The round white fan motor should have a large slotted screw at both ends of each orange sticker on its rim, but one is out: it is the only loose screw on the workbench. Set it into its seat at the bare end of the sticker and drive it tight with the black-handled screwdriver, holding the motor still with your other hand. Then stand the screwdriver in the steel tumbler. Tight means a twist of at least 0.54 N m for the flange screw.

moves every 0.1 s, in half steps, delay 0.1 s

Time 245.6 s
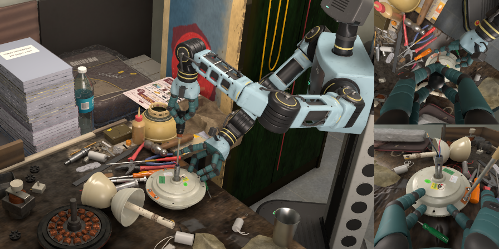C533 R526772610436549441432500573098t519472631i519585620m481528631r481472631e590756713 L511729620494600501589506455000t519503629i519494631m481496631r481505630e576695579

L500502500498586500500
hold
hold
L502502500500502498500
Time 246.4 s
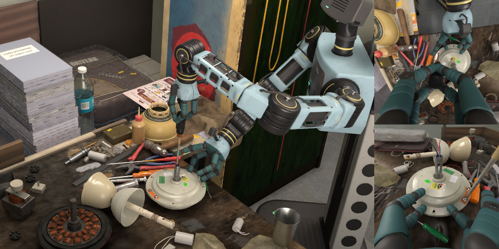C533 R526772610436549441432500573098t519472631i519585620m481528631r481472631e590756713 L511729620496600503558505419000t519503629i519494631m481496631r481505630e576695579

hold
hold
hold
hold
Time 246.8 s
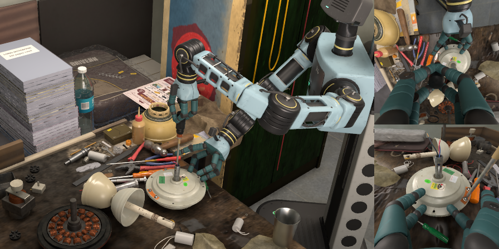C533 R526772610436549441432500573098t519472631i519585620m481528631r481472631e590756713 L511729620496600503558505419000t519503629i519494631m481496631r481505630e576695579

hold
hold
hold
hold
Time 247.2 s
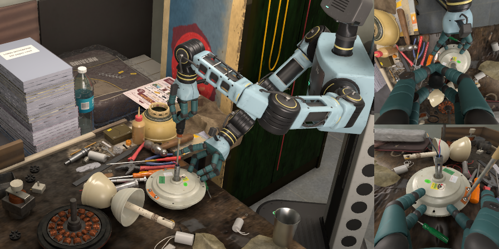C533 R526772610436549441432500573098t519472631i519585620m481528631r481472631e590756713 L511729620496600503558505419000t519503629i519494631m481496631r481505630e576695579

hold
L500498500
L500494500
L502490502
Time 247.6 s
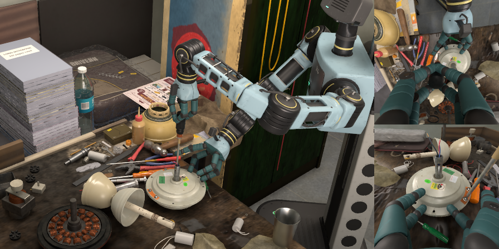C533 R526772610436549441432500573098t519472631i519585620m481528631r481472631e590756713 L511729620496600503558505419000t519503629i519494631m481496631r481505630e576695579

L502488502500492500500
L502490502500456500500
L500494502500414500500
L500496502500384502500e500490504
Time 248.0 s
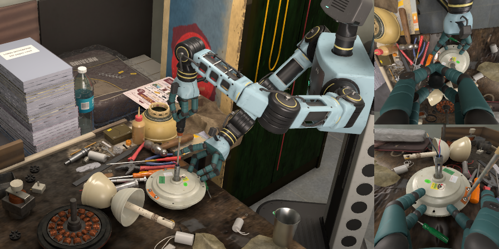C533 R526772610436549441432500573098t519472631i519585620m481528631r481472631e590756713 L511727620495600502569505428000t519503629i519494631m481496631r481505630e575694579

L502498502500374502500
L502498500500372502500
L502500502502372500500e497492508
L500500502502372500500
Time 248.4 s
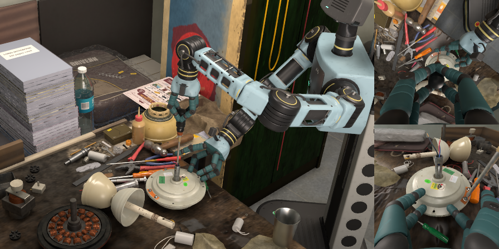C533 R526772610436549441432500573098t519472631i519585620m481528631r481472631e590756713 L511727620494600498600505495000t519503629i519494631m481496631r481505630e575693580

L500500502500372500500
L500498502500372502500
L500500502500372502500e495492513
L500500502500372502500
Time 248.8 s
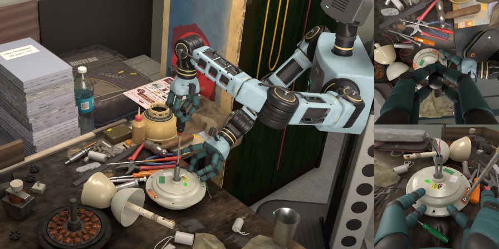C533 R526772610436549441432500573098t519472631i519585620m481528631r481472631e590756713 L511727620497600495574505567000t519503629i519494631m481496631r481505630e574692582

L500500500500372500500
L500500500500372500500
L500502500500372500500e495494511
L500500502500372502500
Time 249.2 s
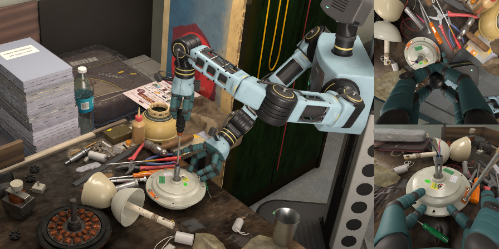C533 R526772610436549441432500573098t519472631i519585620m481528631r481472631e590756713 L511727620501600495505505600000t519503629i519494631m481496631r481505630e574691584

L500500502500378502500
L500500500500416500500
L502500500500458500500
hold
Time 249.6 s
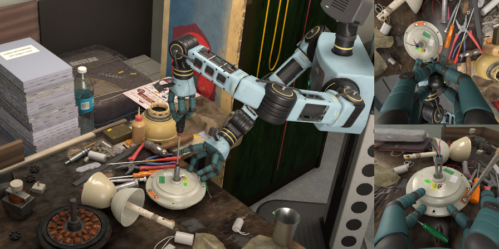C533 R526772610436549441432500573098t519472631i519585620m481528631r481472631e590755713 L511728620504600497444505583000t519503629i519494631m481496631r481505630e573691584

L502498502500498500500
hold
hold
L502500500500492500500
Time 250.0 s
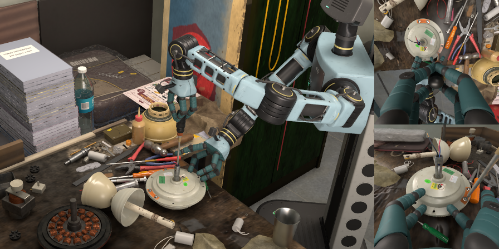C533 R526772610436549441432500573098t519472631i519585620m481528631r481472631e590755713 L511728620504600497442505581000t519503629i519494631m481496631r481505630e573690584

L502502500500486502500
L502502500500486502500
L502504502
L502506502
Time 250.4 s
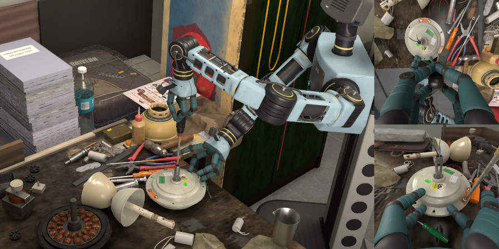C533 R526772610436549441432500573098t519472631i519585620m481528631r481472631e590755713 L511728620503600497437504577000t519503629i519494631m481496631r481505630e574691584

L502508500500506500500
L502506500500540500500e502500498
L500508500498580500500
L500508500498608500500
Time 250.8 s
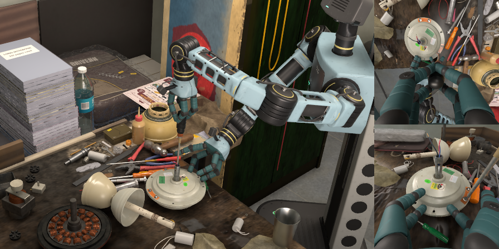C533 R526772610436549441432500573098t519472631i519585620m481528631r481472631e590755713 L512728620503600497446504584000t519503629i519494631m481496631r481505630e574691583

L500506500498620498500
L500506500500622498500e503504494
L500508500500622498500
L500508500500622500500
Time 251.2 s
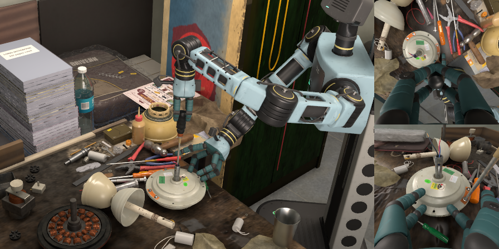C533 R526772610436549441432500573098t519472631i519585620m481528631r481472631e590756713 L512728620500600495514505599000t519503629i519494631m481496631r481505630e574691582

L502508500500622500500
L500506498500622500500e503506490
L500506498498622498500
L500508498498622498500
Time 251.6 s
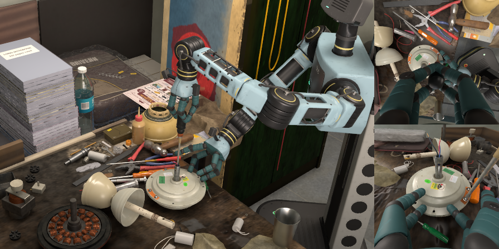C533 R526772610436549441432500573098t519472631i519585620m481528631r481472631e590756713 L512728620496600496577505564000t519503629i519494631m481496631r481505630e575692581

L502508500500622498500
L500508500500622498500e507508489
L500508498500622500500e503504492
L500508498500622500500
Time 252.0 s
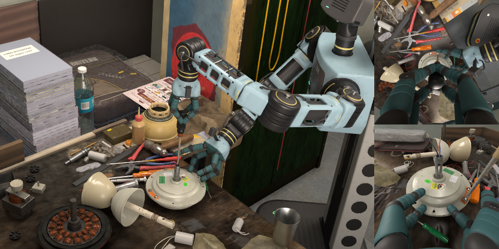C533 R526772610436549441432500573098t519472631i519585620m481528631r481472631e590755713 L512729620495600499600505495000t519503629i519494631m481496631r481505630e576693579

L500508498500622498500
L500508500498622498500
L498508500498614498500
L500508500500580500500
